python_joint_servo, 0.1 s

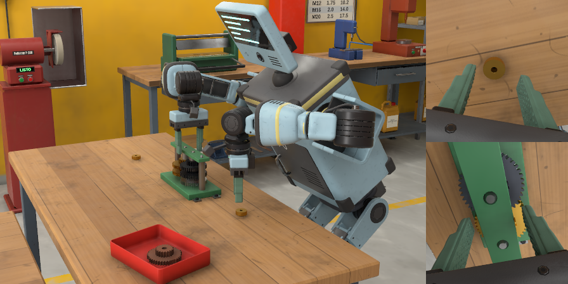R joints 139 13 -88 92 -74 95 -10, 478 -2 125, 1 0 -100, 100 -1 1, 58. L joints 148 57 -108 117 -76 87 32, 457 271 62, -1 0 -100, -43 -90 0, 50. Torso joints 329. Base. Camera 1216 1617 643, -44 -86 -27, -89 45 0
right.servo_j([2.428, 0.228, -1.537, 1.602, -1.287, 1.656, -0.170])
right.gripper.move(0.058)
left.servo_j([2.576, 0.986, -1.891, 2.035, -1.327, 1.519, 0.555])
left.gripper.move(0.050)
torso.move(0.329)
base.move(0.000, 0.000, 0.000)

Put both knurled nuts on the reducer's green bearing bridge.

right.servo_j([2.448, 0.227, -1.521, 1.588, -1.269, 1.679, -0.176])
right.gripper.move(0.050)
